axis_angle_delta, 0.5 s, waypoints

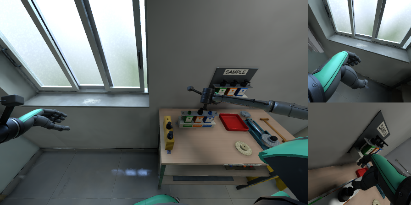R 473 -502 167, 14 -28 -95, 41 -86 31, 55, tips 17 12 125, 24 82 125, 6 82 125, -10 40 66, -22 39 60. L 467 254 254, 25 -51 -82, -91 -42 -1, 64, tips 15 -7 124, 21 -86 125, 4 -86 126, -12 -87 121, -28 -89 109. Base. Camera 102 -25 600, 72 -22 -65, -28 -96 1

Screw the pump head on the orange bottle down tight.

right position: -2.2 0.9 0.6; rotation: 0.05 0.22 -0.97 2.0; gripper: 5.5; thumb: -0.2 0.0 -0.1; index: 0.0 0.1 0.0; middle: 0.0 0.0 0.0; ring: 0.0 0.0 -0.1; little: 0.0 0.0 0.0
left position: 0.0 0.0 0.0; gripper: 6.4; thumb: 0.0 0.0 0.0; index: 0.0 0.0 0.0; middle: 0.0 0.0 0.0; ring: 0.0 0.1 0.0; little: 0.0 0.0 0.0
base: 0.0 0.0 0.0
